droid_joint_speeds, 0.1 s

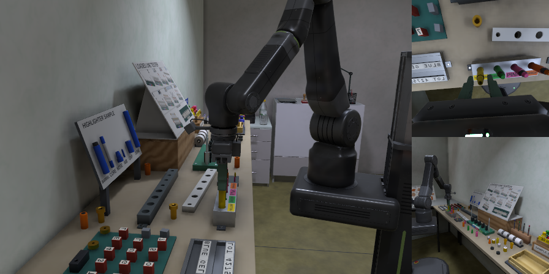R joints -61 32 101 0 48 46, 321 330 112, 0 0 -100, 25 -97 0, 31. Torso joints 443. Base. Camera 54 1136 437, 35 -91 -23, -93 -36 0

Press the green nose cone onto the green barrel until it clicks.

[0.00, 0.00, 0.00, 0.00, 0.00, 0.00, 0.71, 0.000, 0.000, 0.000, 0.00]
